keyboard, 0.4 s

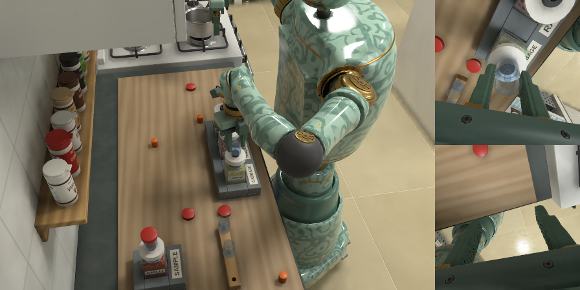R -7 795 1367, -1 100 0, -8 0 100, 70. L 49 856 842, 1 100 -1, 90 0 44, 31. Base. Camera 1037, 0 71 70, 100 0 0

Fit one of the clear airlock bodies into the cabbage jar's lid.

L> z26
